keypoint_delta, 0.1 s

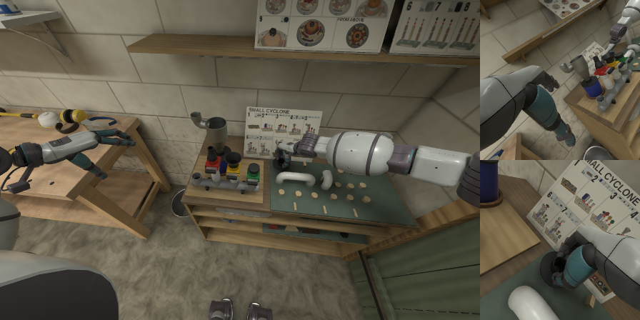R 237 687 587, 0 100 0, -29 0 96, 38, tips 21 30 153, 30 89 154, 6 88 154. L -435 420 373, 24 91 34, -54 41 -74, 119, tips 21 14 152, 30 -130 154, 6 -130 154. Base. Camera 755, 0 75 66, 100 0 0

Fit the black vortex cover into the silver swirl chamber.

R500500500496500514504500486t504533489i499475493m501488497 L500500500 B500500500
